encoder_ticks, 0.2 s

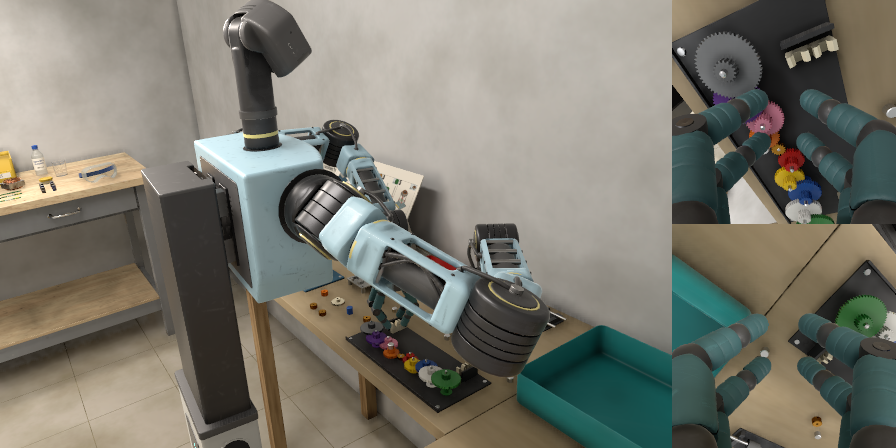R joints 39 71 -57 129 -112 87 99, 356 -258 112, 0 0 -100, -71 70 0, 20, tips 19 -19 131, 19 18 131, -19 18 131, -19 -18 131. L joints 88 18 -116 116 -105 67 85, 312 17 66, 0 -1 -100, 96 -29 0, 22, tips 19 19 131, 19 -19 131, -19 -18 131, -19 18 131. Torso joints 798. Base. Camera -249 -930 727, 39 85 -36, 89 -45 -8
2497,2850,1398,3514,775,3042,3174,20,19,-19,131,19,18,131,-19,18,131,-19,-18,131,3046,2252,723,3367,854,2805,3016,22,19,19,131,19,-19,131,-19,-18,131,-19,18,131,798,0,0,2048

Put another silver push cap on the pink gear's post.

2496,2850,1397,3514,774,3041,3174,20,19,-18,131,19,18,131,-19,18,130,-19,-18,131,3049,2341,713,3361,855,2791,3058,22,19,19,131,19,-20,131,-19,-19,131,-19,19,131,799,0,0,2048
